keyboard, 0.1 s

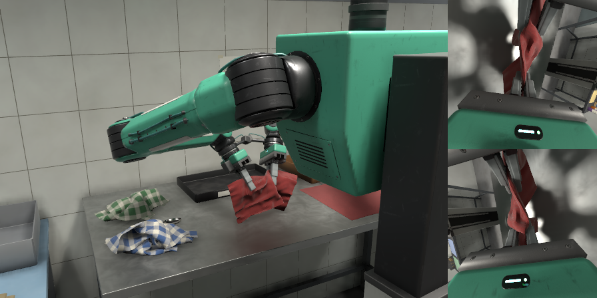R 150 458 1201, -10 81 -58, -39 51 77, 15. L 76 457 1160, 49 83 -27, 41 -49 -77, 6. Base. Camera 567, -1 27 96, 100 3 0

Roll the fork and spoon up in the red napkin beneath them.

R> a1 w3 i3 j2 x5 L> a1 f1 w3 i3 j2 x1
